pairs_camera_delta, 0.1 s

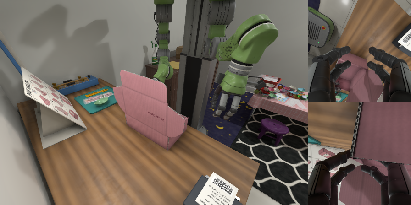R -92 17 766, -62 77 -14, 72 50 -48, 23, tips 18 -20 145, 18 20 145, -18 9 142, -18 -19 146. L 238 30 507, -11 83 55, -23 52 -82, 37, tips 18 26 146, 18 -26 146, -18 -27 147, -18 26 146. Base. Camera 1287, -1 -84 -54

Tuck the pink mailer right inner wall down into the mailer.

R: position x=-2 y=-22 z=-15 rotation rx=+1.1 ry=+0.9 rz=-1.5 grip=+30 thumb thumb_x=+0 thumb_y=-11 thumb_z=+1 index index_x=+0 index_y=+18 index_z=+2 middle middle_x=+0 middle_y=+27 middle_z=+5 ring ring_x=+0 ring_y=-10 ring_z=+1 | L: position x=+0 y=+0 z=+0 grip=+1 thumb thumb_x=+0 thumb_y=+0 thumb_z=+0 index index_x=+0 index_y=+0 index_z=+0 middle middle_x=+0 middle_y=+0 middle_z=+0 ring ring_x=+0 ring_y=+0 ring_z=+0 | base forward=+0 left=+0 turn_left=+0.0
